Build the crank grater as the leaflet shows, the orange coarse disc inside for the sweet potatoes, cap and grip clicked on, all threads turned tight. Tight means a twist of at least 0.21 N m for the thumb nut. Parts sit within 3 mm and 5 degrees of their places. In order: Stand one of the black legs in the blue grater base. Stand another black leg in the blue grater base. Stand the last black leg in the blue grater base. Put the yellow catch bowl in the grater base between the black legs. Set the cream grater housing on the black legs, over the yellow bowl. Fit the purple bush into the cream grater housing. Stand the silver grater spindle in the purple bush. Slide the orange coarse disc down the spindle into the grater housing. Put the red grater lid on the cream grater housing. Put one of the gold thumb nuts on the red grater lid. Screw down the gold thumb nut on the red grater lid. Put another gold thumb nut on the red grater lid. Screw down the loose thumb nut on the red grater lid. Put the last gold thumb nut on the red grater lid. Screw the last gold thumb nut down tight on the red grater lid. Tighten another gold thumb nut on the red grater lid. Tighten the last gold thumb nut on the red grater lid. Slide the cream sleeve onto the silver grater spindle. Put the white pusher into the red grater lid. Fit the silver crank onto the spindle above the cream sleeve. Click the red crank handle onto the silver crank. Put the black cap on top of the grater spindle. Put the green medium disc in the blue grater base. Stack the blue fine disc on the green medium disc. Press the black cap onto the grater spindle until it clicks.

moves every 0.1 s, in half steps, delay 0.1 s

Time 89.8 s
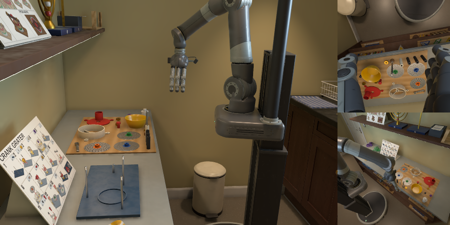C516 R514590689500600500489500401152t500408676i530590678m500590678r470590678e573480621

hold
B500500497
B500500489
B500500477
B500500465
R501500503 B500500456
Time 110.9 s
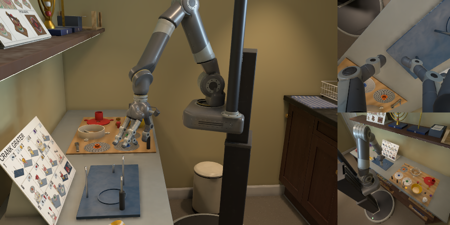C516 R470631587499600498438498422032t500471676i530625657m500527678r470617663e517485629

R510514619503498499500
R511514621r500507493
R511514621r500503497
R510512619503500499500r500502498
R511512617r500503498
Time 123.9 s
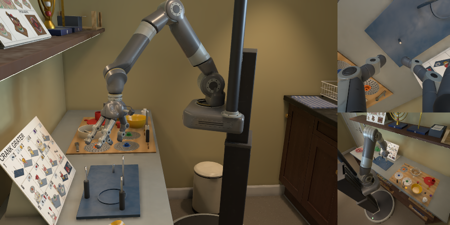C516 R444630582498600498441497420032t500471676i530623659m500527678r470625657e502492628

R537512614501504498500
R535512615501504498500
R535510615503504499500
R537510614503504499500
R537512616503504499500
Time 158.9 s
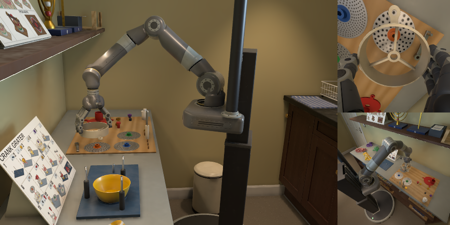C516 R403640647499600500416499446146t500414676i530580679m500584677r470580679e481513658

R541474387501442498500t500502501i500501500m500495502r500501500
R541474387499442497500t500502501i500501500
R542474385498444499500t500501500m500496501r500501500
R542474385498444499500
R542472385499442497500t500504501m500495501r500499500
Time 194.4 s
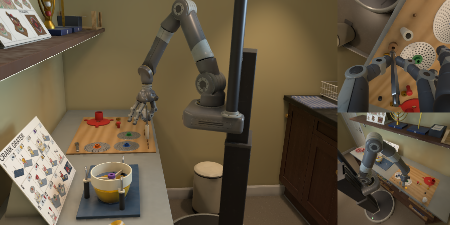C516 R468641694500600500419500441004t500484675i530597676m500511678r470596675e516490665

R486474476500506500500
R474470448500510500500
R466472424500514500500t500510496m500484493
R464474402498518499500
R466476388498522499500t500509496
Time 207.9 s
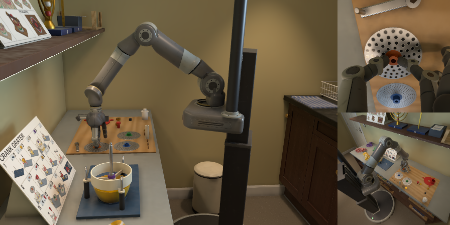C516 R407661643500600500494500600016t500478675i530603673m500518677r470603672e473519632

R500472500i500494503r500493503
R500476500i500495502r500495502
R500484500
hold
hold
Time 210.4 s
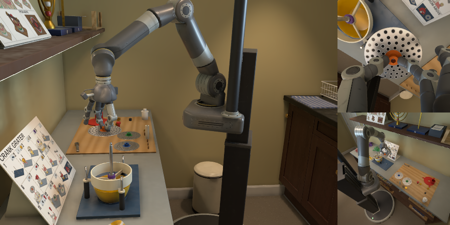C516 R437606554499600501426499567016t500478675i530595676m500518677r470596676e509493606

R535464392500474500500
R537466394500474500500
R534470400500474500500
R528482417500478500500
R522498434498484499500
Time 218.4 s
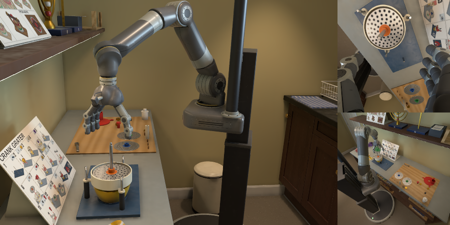C516 R444604536500600502407499538131t500421677i530575678m500575678r470575678e507497599

R470522612504490499500t500506499i500489500m500489500r500489500
R471520615505488498500t500507499i500489500m500489500r500488500
R471520615505488498500t500508499i500489500m500489500r500488500
R469522614504490499500t500509500i500489500m500488500r500488500
R469520614504490499500t500510500i500488500m500488500r500488500
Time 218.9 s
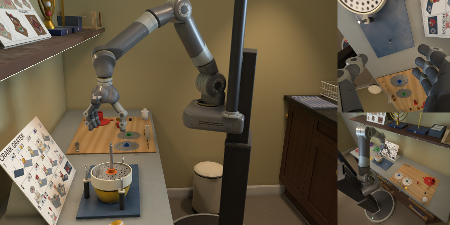C516 R434611571501600506403499526100t500432676i530556678m500555678r470554678e506493613

R469516614504490499500t500510500i500488500m500488500r500489500
R469518614505490498500t500511500i500495500m500495500r500495500
R471520613505488498500t500511500i500495500m500496500r500497500
R469520614506488500500t500511500
R469518614506490500500t500505500i500499500m500499500r500499500
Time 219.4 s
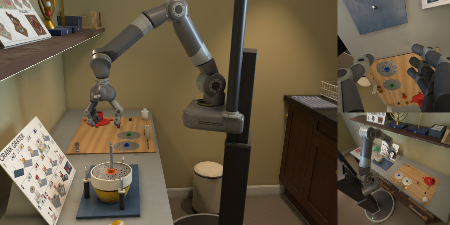C516 R426616603501599510401500515074t500447676i530545678m500545678r470545678e503492622

R471518615504490499500i500497500m500497500r500497500
R469518614504488499500t500503500i500499500m500499500r500499500
R471518615504488499500t500505500
R469518614506490502500
R469518614506490502500i500499500m500498500r500498500
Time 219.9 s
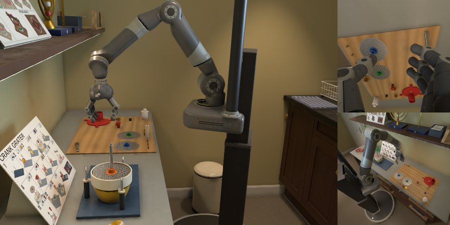C516 R417621635500599514400500505068t500452676i530543678m500544678r470543678e497495632

R469518614504490499500i500501500m500500499r500501500
R469518614504490499500r500501500
R469518614506488502500m500501500r500501500
R471518615506488502500
R471518615506490502500
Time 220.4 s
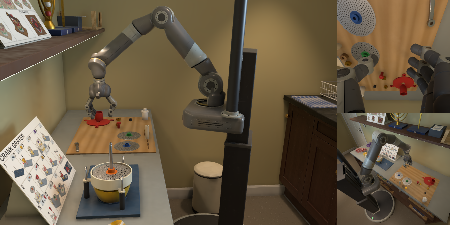C516 R409627668499598518400500494067t500454676i530544678m500544678r470544678e489502643

R469518614504490501500
R469518614504488501500
R469518614506488502500
R469518614506490502500
R470516612506490502500
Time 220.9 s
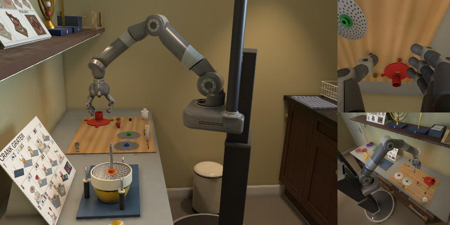C516 R400632700496598522401500483067t500454676i530544678m500544678r470544678e482512658

R471516615506488502500
R471516615506488502500
R469516614506488502500
R467516614505488504500
R469516614505490504500
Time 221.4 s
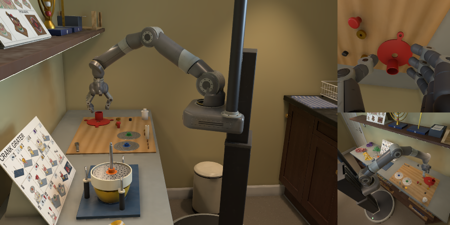C516 R391636732493597525404500472067t500454676i530544678m500544678r470544678e476529674

R470516611505490504500
R473520599506490502500
R477522581504492501500
R483528551503494503500
R491530524
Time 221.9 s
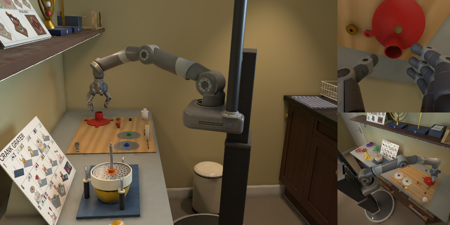C516 R385643757490596527406500465067t500454676i530544678m500544678r470544678e473552686

R495518507
hold
hold
R498514499
R499532497
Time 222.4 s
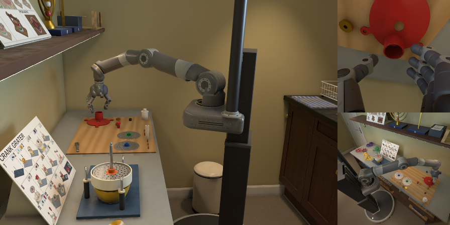C516 R384646758489595528407500464067t500454676i530544678m500544678r470544678e472555687

R501544498
R500544500
R500532500
R500516500
R501504498
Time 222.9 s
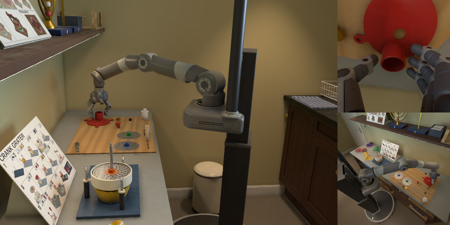C516 R384656758489595528407500464067t500454676i530544678m500544678r470544678e471560687

R501502498
hold
Rt500504500i500496500m500496500r500496500
Rt500512500i500488500m500488500r500488500
Rt500512500i500488500m500488500r500488500
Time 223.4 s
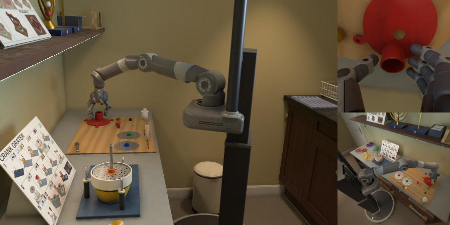C516 R384656757489595528407500464059t500457676i530540678m500539678r470539678e471560687

Rt500513500i500487500m500488500r500488500
Rt500500499i500487500r500487500
Ri500487500m500500499r500487500
Rt500510498i500498499m500495499r500498499
Rt500527493i500495497m500489497r500495497
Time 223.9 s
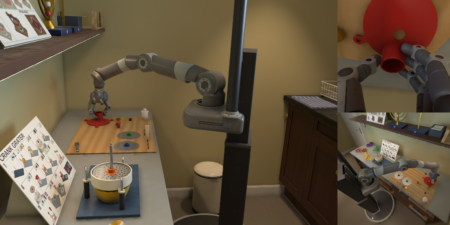C516 R384656757489595528407500464048t500462676i530522678m500534678r470522678e471560687

Rt500538485i500490494m500481494r500490494
Rt500537483i500487494m500475492r500487494
Rt500536484i500484494m500470491r500485494
R500496500t500535485m500469491r500485495
R500488500
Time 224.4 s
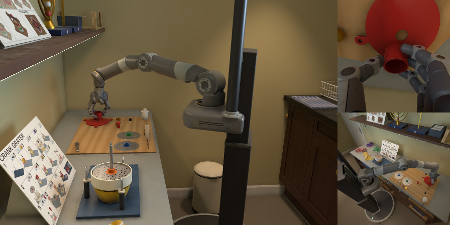C516 R384655757489596527407499464044t500470675i530522677m500537678r470522676e471559687

R500478500
R500472500
R500474500
R500484500
R500492500
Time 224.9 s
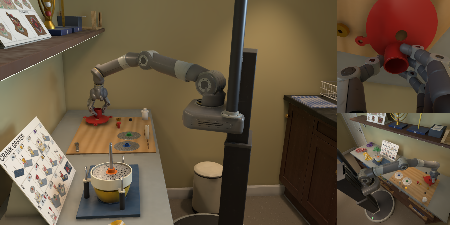C516 R384650757489595528407500465044t500470675i530521676m500537679r470521676e472556687

hold
hold
hold
R507486486500502500500
R514474467498506499500
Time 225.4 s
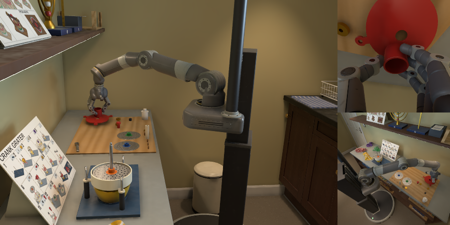C516 R385649756489595528406500465044t500470675i530521676m500537679r470521676e472553686

R522466440498510499500
R530470417498514499500
R536468400498518499500
R540468389498522499500
R544470386498522499500
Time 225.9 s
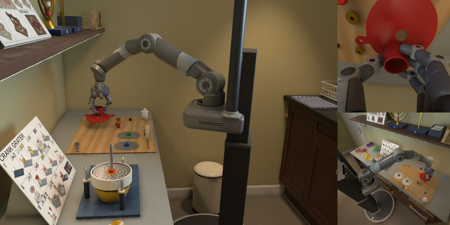C516 R394640733493596528402499479044t500470675i530521676m500537679r470521676e476528672

R544472386498522499500
R544470386498522499500
R542470385497520497500e527442437
R542470385497520497500e528450440
R542470385498522499500t500534486i500487495m500468490e532452437
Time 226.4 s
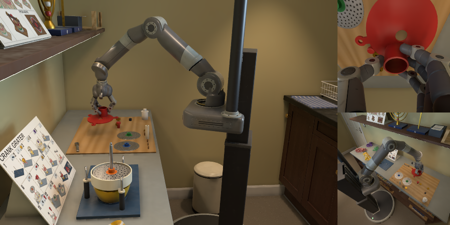C516 R406632701498596528400498499044t500470675i530521676m500537679r470521676e483509653

R542470385498522499500
R542470385498522499500
R542470385496522499500
R540468385496522499500
R538468384499522497500
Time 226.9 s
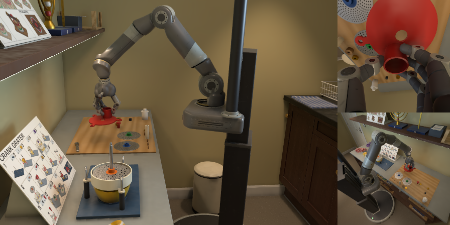C516 R418624670503596527402497520044t500470675i530521676m500537678r470521676e494498637

R537470386499522497500
R537470386498522499500
R537468386498522499500
R536468383498522499500
R534470383498522499500
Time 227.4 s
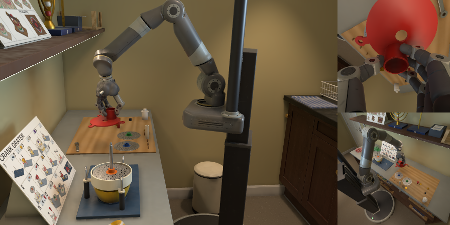C516 R429616638508596525408497540044t500470675i530521676m500537679r470521676e504492625

R534470383498522499500
R534468383497522501500
R534470385497522501500
R534470385498522499500
R532472382498522499500
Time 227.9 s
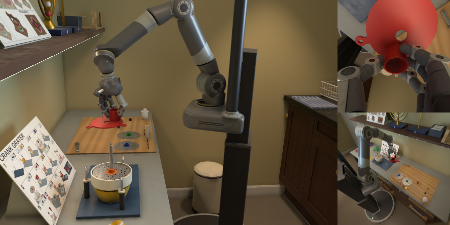C516 R439607605512597522419497559044t500470675i530521676m500537679r470521676e510490617

R532472384500522500500
R532472384499522502500
R531472381497522501500
R530474383497522501500
R528478382497522501500
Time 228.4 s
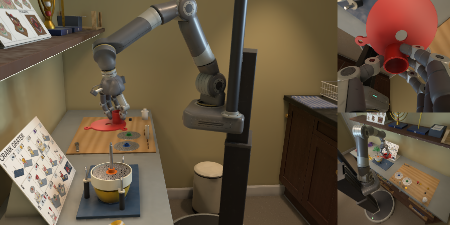C516 R447600572516597519434496575044t500470675i530521676m500537679r470521676e512491608

R526478382498524499500
R526478382500524500500
R526482382499522502500
R529486381497522501500
R528492389497522501500
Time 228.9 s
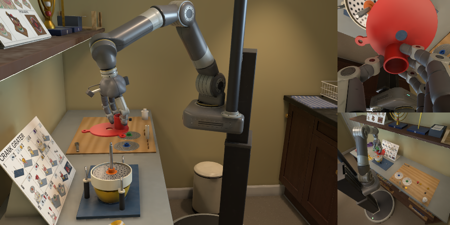C516 R455595538519597515452496588044t500470675i530521676m500537679r470521676e509498594

R524500398499520502500
R518514421499514502500
R513528447497510501500t500533487m500467489r500487496
R504548476
R499564496
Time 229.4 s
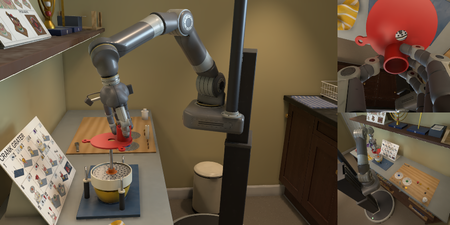C516 R460601519520597513464495593044t500470675i530521676m500537678r470521676e507506583

R499572502
R499572502
R499560504
R499544502
R499520502
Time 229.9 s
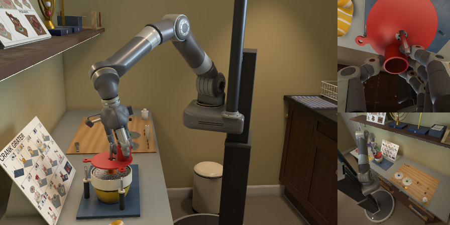C516 R460619519520597512463496593044t500470675i530520676m500537678r470521676e504511580

hold
hold
hold
R500504500
R499508502499500502500
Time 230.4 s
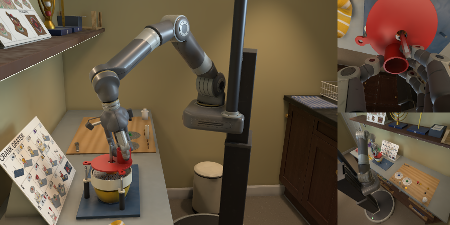C516 R460619519520597512463496593044t500470675i530520676m500537678r470521676e504511580

R499510502
R499512502
R499512502
R499510502
R500506500
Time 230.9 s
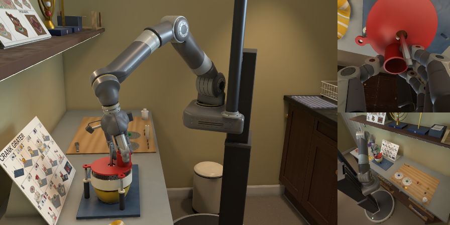C516 R459623520519597512463496593044t500470675i530520676m500537678r470521676e503512580

R502504501
hold
R500498500
hold
hold
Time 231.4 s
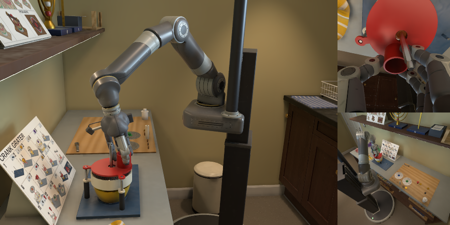C516 R459624520519597512463496593044t500470675i530520676m500537678r470521676e503512579

R499508502
R499516502
R499514502
R500508500
R500506500
